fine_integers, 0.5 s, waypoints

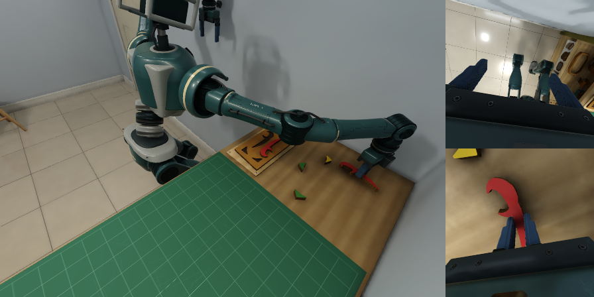R 355 -734 31, 0 -2 -100, 97 -23 0, 16. L 394 185 270, 0 0 -100, 0 -100 0, 110. Base. Camera -340 -719 578, 50 52 -70, 74 -67 4
35528,-73380,3062,24541,19401,-181,1625,39362,18450,26963,31414,8,-3,11000,0,0,0

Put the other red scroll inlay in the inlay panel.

35624,-73410,7340,24533,19407,-183,1335,39360,18457,26961,31413,9,-2,11000,-6,20,1
